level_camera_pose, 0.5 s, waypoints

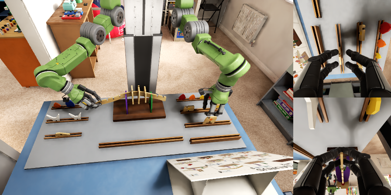R -235 613 508, 64 76 7, -11 0 99, 0, tips 18 -5 145, 18 4 145, -18 7 146, -18 -8 146. L 321 567 449, -1 100 1, 0 -1 100, 18, tips 19 17 146, 18 -17 147, -18 -17 147, -18 17 146. Base. Camera 698, 3 74 68, 100 -4 0
R441653377564576507489500599000t500500500i500500500m500500500r500500500 L580642362499600501500499600018t500500500i500500500m500500500r500500500 B500500500

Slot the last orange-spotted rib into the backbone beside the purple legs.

R441653377564576507490500599000t500524486i500467476m500463474r500535477 L586648361500600501489499599018
